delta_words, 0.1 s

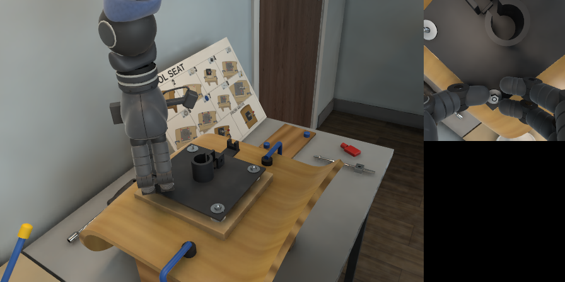R -121 394 501, 1 100 0, 17 0 -98, 11, tips 0 -18 159, 15 16 160, -15 16 160. Base. Camera 625, -4 54 84, 100 7 0

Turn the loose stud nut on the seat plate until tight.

R left 2 up 1 away 3 ccw 25 close 1t500500500i500500500m500500500 B500500500
